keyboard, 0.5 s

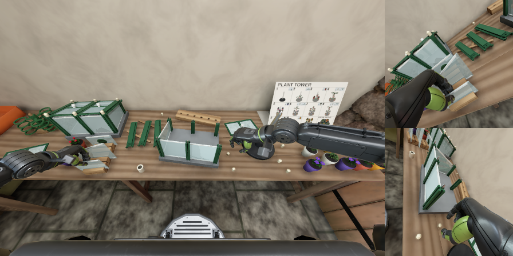R 207 506 319, 0 100 0, -74 0 67, 15, tips 15 25 124, 15 67 126, 6 44 74, -10 40 66, -21 39 59. L -490 547 271, 0 100 -1, 11 -1 -99, 0, tips 15 -40 124, 23 -53 125, 5 -53 125, -9 -40 59, -21 -39 53. Base. Head 0 49. Camera 650, 0 75 66, 100 0 0

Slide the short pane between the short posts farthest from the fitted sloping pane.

R> x1 L> a1 r52 ring -1 -2 -3 little 0 -1 -1
